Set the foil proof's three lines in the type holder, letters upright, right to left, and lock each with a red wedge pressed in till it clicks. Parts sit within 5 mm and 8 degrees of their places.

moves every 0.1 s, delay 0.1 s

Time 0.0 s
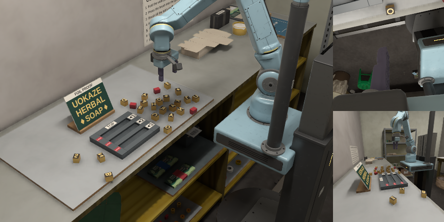C535 R494707591500600500561500579072e562617612

hold
R500503500
R500509500e500509500
R500517500e501518500
R500523500e500522500
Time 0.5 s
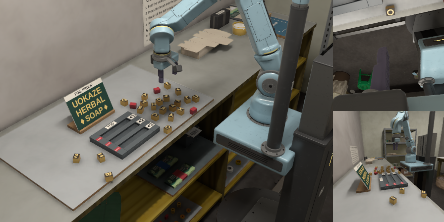C535 R494710591500600500561500579072e562618612

R500526500e497522500
R500524500e498521500
R500521500e500520500
R500519500e501520500
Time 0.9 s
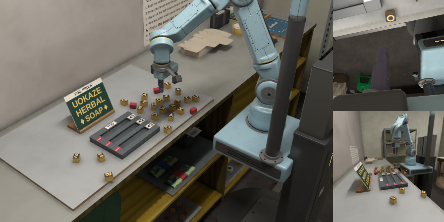C535 R494721591500600500561500579072e561628612

R500517500e501520500
R500512500e504518500
R500506500
hold
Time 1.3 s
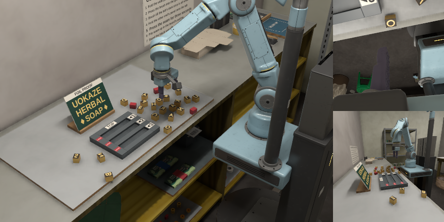C535 R494727591500600500561500579072e562636612

hold
hold
hold
R504502505500496500465
R509505510500492500500
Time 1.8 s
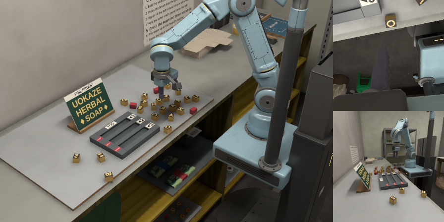C535 R494727591500600500561500580072e563637613

R516510519500485500500
R521514527500478500500
R527517534500473500500
R530519537500470500500
